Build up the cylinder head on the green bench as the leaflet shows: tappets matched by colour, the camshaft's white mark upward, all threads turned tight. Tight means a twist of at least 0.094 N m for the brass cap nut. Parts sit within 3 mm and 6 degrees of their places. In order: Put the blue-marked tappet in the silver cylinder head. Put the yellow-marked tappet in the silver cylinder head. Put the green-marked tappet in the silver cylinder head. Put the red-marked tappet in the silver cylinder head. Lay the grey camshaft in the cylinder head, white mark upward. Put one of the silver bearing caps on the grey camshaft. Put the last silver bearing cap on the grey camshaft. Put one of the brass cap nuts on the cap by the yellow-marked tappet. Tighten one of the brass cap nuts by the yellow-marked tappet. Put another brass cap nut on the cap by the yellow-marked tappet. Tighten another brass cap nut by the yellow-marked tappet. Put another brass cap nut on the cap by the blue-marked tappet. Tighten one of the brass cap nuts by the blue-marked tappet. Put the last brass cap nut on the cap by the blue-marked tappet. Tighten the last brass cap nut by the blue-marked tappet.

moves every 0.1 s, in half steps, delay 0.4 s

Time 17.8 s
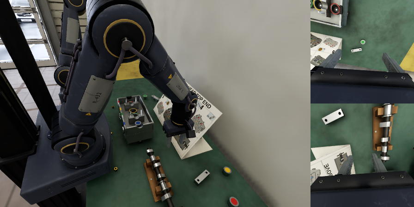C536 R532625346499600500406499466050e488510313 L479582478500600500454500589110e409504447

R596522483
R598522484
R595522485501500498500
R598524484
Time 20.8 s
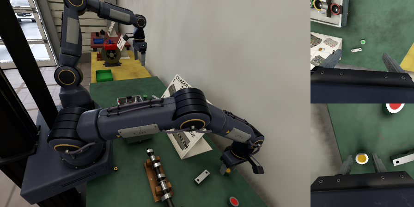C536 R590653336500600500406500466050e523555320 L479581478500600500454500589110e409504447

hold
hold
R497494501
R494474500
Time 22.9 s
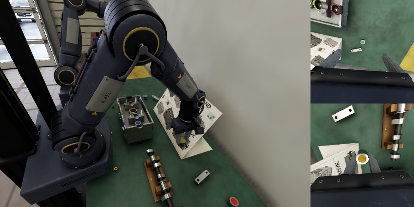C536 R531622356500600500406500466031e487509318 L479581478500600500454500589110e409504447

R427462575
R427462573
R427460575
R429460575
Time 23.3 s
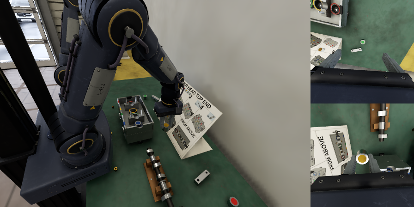C536 R515614371500600500406500466031e480505321 L479581478500600500454500589110e409504447

R432462572
R429462573
R429464573
R430472572
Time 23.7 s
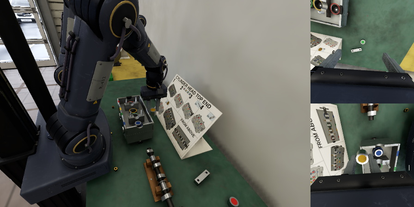C536 R499605388500600500406500466031e476503327 L479582478500600500454500589110e409504447

R434500567e484506560
R444532555
R465548535
R485546512
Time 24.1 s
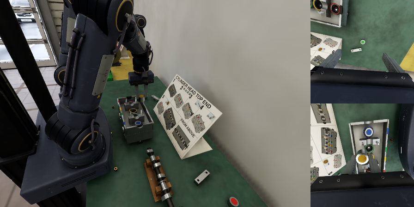C536 R483597404500600500406500466031e474503337 L479582478500600500454500589110e409504447

R498526499
hold
R499500496
hold
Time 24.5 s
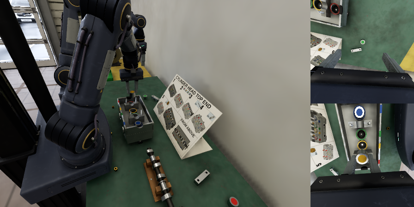C536 R473605415500600499406500466031e473506348 L478582478500600500454500589110e409504447

R499502497
R499520497
R499544497
R500562500
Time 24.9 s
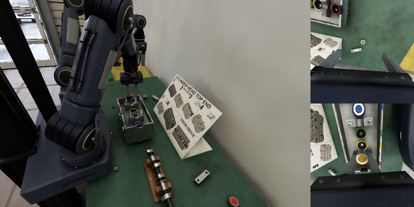C536 R473607415500600500406500466031e473506349 L478582478500600500454500589110e409504447

R501570498
R499560497
R497548497 L499498497
R499534497
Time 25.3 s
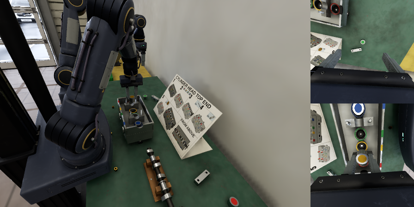C536 R473614415500600500406500466031e474508354 L478582478500600500454500589110e409504447

R499526497
R499524497
R499520497
R499512497
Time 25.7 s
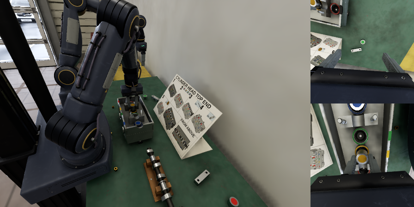C536 R473627415500600500406500466031e476512360 L479582478500600500454500589110e409504447

hold
hold
R499500497500500500514
hold
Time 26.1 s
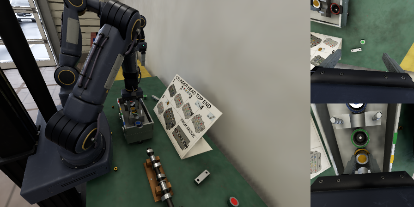C536 R473632415500600500406500466031e476514363 L479582478500600500454500589110e409504447

hold
hold
R499494497 L501502498500498500460
R499476497 L505518504500488500460
R500454500 L510538508500478500460
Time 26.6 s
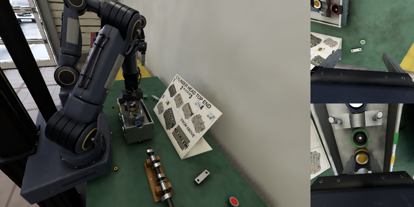C536 R473632415500600500406500466045e476514363 L479582478500600500454500589110e409504447

R500430500 L513552511500470500500
R502414494500502500500 L517558512503466499500
R516420472500512500500 L515562511503464499460
R532438449500520500500 L514564509500464500466
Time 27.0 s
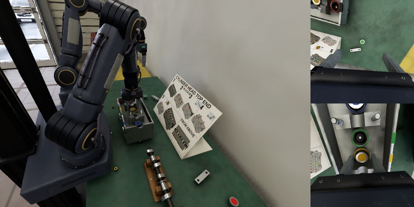C536 R473627415500600500406500466045e476512360 L480586479500600499446500584110e412505448

R547464429500522500500 L514564509500464500500
R554486421500522500500 L514562509501466498500
R556494415500522500500 L510564508501464498500
R555494417500520500500 L508564507500464500500
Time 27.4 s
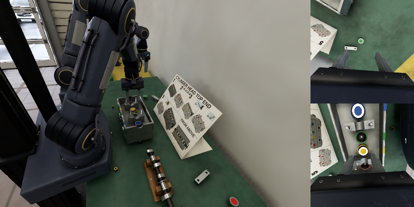C536 R477610410500600500403500474045e474505346 L483600483500600500425500567056e420509450

R555494417498520499500 L506564506500464500500
R557494416498522499500 L506566506501464498500
R555494417500520500500 L505564504501464498500
R555492417500520500500 L504564501500464500500
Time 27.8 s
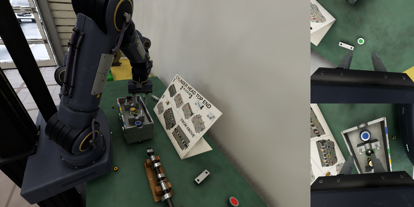C536 R489608392500600501401500490045e474503331 L486615485500600500410500544050e429513452

R555492417498522499500 L502566501500464500500
R557494418498522499500 L500566500503466499500
R557494418500520500500 L500558500503470499500
R555492417500520500500 L498544499500476500500
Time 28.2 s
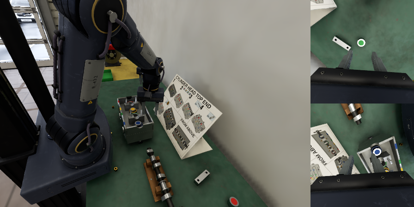C536 R502607374500600501400500506045e472502318 L488630486500600499401500517050e438520454

R552494418498520499500 L498524499500486500500
R550500426499520497500
R534514448501516498500
R518524472500512500500
